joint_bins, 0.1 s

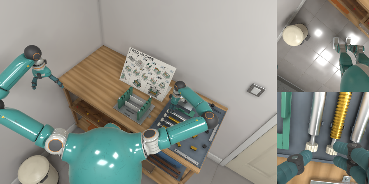R joints 78 101 -72 107 -77 80 47, 393 -441 104, -4 2 -100, -92 38 4, 29, tips 0 -24 145, 12 22 146, -12 22 146. L joints 150 93 -97 102 -52 115 -46, 331 330 408, 0 0 -100, 0 -100 0, 126, tips 0 75 145, 12 -74 147, -12 -74 147. Torso joints 469. Base. Camera -384 -96 1249, 63 -7 -78, -4 -100 6

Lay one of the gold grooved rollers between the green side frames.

121 139 124 134 130 118 131 58 128 128 128 128 128 128 128 128 128 128 128 128 128 128 128 128 255 128 128 128 128 128 128 128 128 128 128 128 128 128
